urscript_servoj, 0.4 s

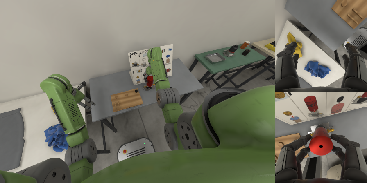R joints 10 7 70 26 133 129 -136, 571 -286 119, 0 0 -100, -18 -98 0, 51, tips 19 -33 146, 18 33 147, -18 33 146, -18 -33 146. L joints 5 -25 75 80 116 152 149, 483 235 196, 26 3 -97, -76 -61 -22, 126, tips 18 74 147, 18 -74 147, -18 -74 147, -18 74 147. Torso joints 771. Base. Head -17 57. Camera 100 -21 754, 51 -16 -84, -30 -95 0
servoj([0.1766, 0.1180, 1.2276, 0.4539, 2.3231, 2.2598, -2.3777]) # right
rq_move(152) # right
set_thumb([0.019, -0.033, 0.146]) # right
set_index([0.018, 0.033, 0.147]) # right
set_middle([-0.018, 0.033, 0.146]) # right
set_ring([-0.018, -0.033, 0.146]) # right
servoj([0.0924, -0.4449, 1.3119, 1.3922, 2.0284, 2.6564, 2.5990]) # left
rq_move(0) # left
set_thumb([0.018, 0.074, 0.147]) # left
set_index([0.018, -0.074, 0.147]) # left
set_middle([-0.018, -0.074, 0.147]) # left
set_ring([-0.018, 0.074, 0.147]) # left
set_torso([0.771])
set_base([0.000, 0.000, 0.0000])
set_head([-0.3049, 1.0027])

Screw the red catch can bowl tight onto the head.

servoj([0.1756, 0.1107, 1.2788, 0.3856, 2.3484, 2.2206, -2.7622]) # right
rq_move(162) # right
set_thumb([0.018, -0.029, 0.146]) # right
set_index([0.018, 0.029, 0.146]) # right
set_middle([-0.018, 0.028, 0.146]) # right
set_ring([-0.018, -0.024, 0.146]) # right
set_base([0.000, 0.000, -0.0001])
